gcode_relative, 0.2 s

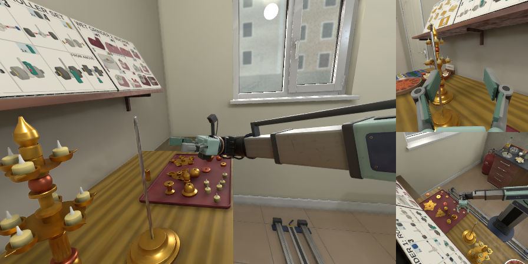R 637 -370 237, 71 66 25, 68 -73 -1, 73. Camera 474 121 403, 19 -95 -25, -98 -18 -6

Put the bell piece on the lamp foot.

G91 G1 X0.6 Y-6.7 Z-10.2 A-3.6 B4.3 C-5.2 S73.0
